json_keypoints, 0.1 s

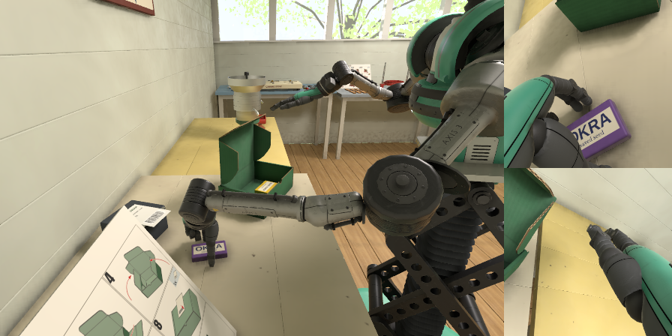R 445 -212 214, 20 -1 -98, 98 -4 20, 29, tips 55 104 74, 27 143 97, 4 153 102, -18 145 98, -40 123 85. L 544 315 18, 0 -1 -100, -52 85 0, 77, tips 15 -1 124, 23 -93 125, 6 -93 125, -10 -40 66, -21 -39 59. Base. Camera 252 805 470, 32 -86 -40, -94 -34 -1
{"right": {"points": [421.6, -210.8, 331.1, 421.4, -211.2, 208.6, 469.4, -213.2, 218.4], "thumb": [55.3, 104.1, 74.2], "index": [26.9, 143.1, 96.5], "middle": [4.3, 153.2, 102.1], "ring": [-17.5, 144.7, 97.8], "little": [-40.1, 123.0, 84.7]}, "left": {"points": [544.4, 315.3, 137.8, 518.9, 355.8, 17.6, 569.5, 273.2, 18.0], "thumb": [15.0, -1.0, 124.1], "index": [23.5, -92.6, 125.1], "middle": [6.1, -93.1, 125.0], "ring": [-9.7, -40.1, 66.0], "little": [-21.4, -39.4, 59.2]}, "base": [0.0, 0.0, 0.000]}

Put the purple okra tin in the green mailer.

{"right": {"points": [421.4, -210.9, 331.1, 421.3, -211.2, 208.7, 469.1, -213.3, 218.4], "thumb": [56.0, 103.6, 74.7], "index": [27.2, 142.8, 97.0], "middle": [4.6, 153.1, 102.6], "ring": [-17.1, 144.0, 98.4], "little": [-40.3, 122.8, 84.6]}, "left": {"points": [544.3, 315.3, 138.3, 520.7, 352.9, 18.1, 567.7, 276.3, 18.5], "thumb": [15.0, -7.0, 124.1], "index": [23.5, -86.6, 125.1], "middle": [6.1, -88.1, 125.0], "ring": [-9.7, -40.2, 65.8], "little": [-20.8, -39.5, 59.3]}}
